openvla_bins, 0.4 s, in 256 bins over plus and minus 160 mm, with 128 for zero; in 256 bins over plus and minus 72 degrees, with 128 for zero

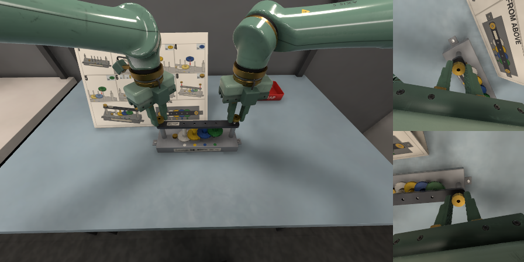R 114 -40 428, 0 66 75, 99 -12 10, 24. L -107 -36 426, 0 66 75, 65 -57 50, 24. Base. Head -8 49. Camera 413, 0 -66 -75

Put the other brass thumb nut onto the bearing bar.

128 131 132 128 129 129 1 128 131 131 128 129 129 0 128 128 128 128 128
